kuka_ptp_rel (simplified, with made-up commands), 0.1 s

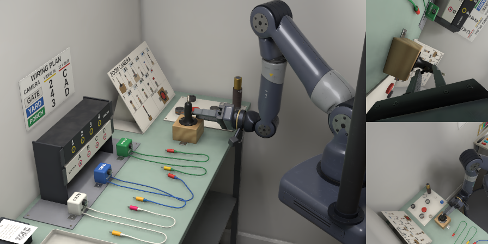R joints -6 61 116 152 88 -133, 534 159 86, 82 57 0, -39 57 72, 30. Torso joints 406. Camera -671 1115 912, 70 -52 -49, -60 -80 0

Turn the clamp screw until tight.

PTP_REL {A1 0.07, A2 0.15, A3 -0.09, A4 -0.09, A5 0.05, A6 8.71}
GRIP(24.8)
